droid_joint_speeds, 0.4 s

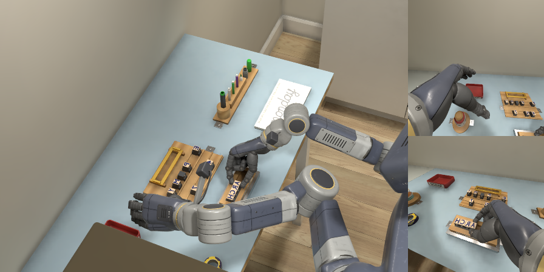R joints 47 39 -58 96 56 -69 25, 532 -103 52, -8 58 -81, 99 14 0, 7, tips 16 31 124, 15 62 126, 7 45 64, -10 42 56, -22 41 51. L joints -45 87 62 109 -43 -92 -10, 559 173 291, 39 -51 -77, -87 -47 -13, 96, tips 15 12 123, 21 -106 124, 4 -106 125, -13 -107 122, -28 -104 102. Torso joints 495. Camera -46 810 1545, 38 -52 -77, -84 -53 -6

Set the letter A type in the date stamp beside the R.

[-0.01, 0.12, 0.00, 0.03, 0.06, -0.04, 0.10, 0.84, 0.000, -0.011, 0.000, 0.000, 0.012, 0.000, 0.000, -0.001, 0.012, 0.000, -0.002, 0.010, -0.001, -0.002, 0.006, 0.00, 0.00, 0.00, 0.00, 0.00, 0.00, 0.00, 0.00, 0.000, 0.000, 0.000, 0.000, 0.000, 0.000, 0.000, 0.000, 0.000, 0.000, 0.000, 0.000, 0.000, 0.000, 0.000, 0.001]
